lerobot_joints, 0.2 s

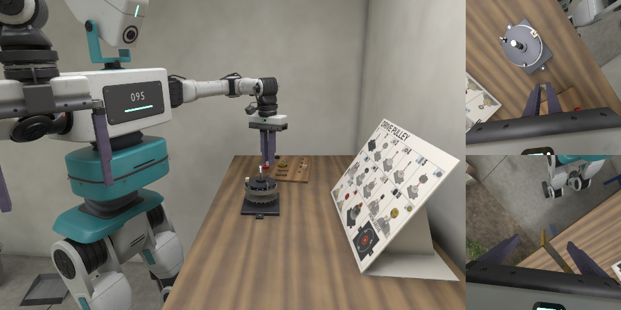R joints 138 75 -107 121 -64 109 -106, 320 -339 1101, 0 0 -100, 44 90 0, 128. L joints 87 76 -84 119 -90 93 -57, 376 351 936, 0 1 -100, -98 17 0, 15. Torso joints 361. Camera 765 -570 1273, -48 83 -30, 87 49 -5
{"right_j1.pos": 137.7, "right_j2.pos": 75.4, "right_j3.pos": -106.8, "right_j4.pos": 120.8, "right_j5.pos": -64.1, "right_j6.pos": 109.1, "right_j7.pos": -105.9, "right_grip.pos": 100, "left_j1.pos": 86.6, "left_j2.pos": 76.4, "left_j3.pos": -84.4, "left_j4.pos": 119.2, "left_j5.pos": -90.0, "left_j6.pos": 92.6, "left_j7.pos": -57.3, "left_grip.pos": 12, "t1.pos": 361.3}

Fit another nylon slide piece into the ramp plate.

{"right_j1.pos": 137.7, "right_j2.pos": 75.4, "right_j3.pos": -106.8, "right_j4.pos": 120.8, "right_j5.pos": -64.0, "right_j6.pos": 109.1, "right_j7.pos": -105.9, "right_grip.pos": 100, "left_j1.pos": 87.4, "left_j2.pos": 67.4, "left_j3.pos": -82.7, "left_j4.pos": 117.3, "left_j5.pos": -88.6, "left_j6.pos": 94.8, "left_j7.pos": -49.8, "left_grip.pos": 6, "t1.pos": 361.4}
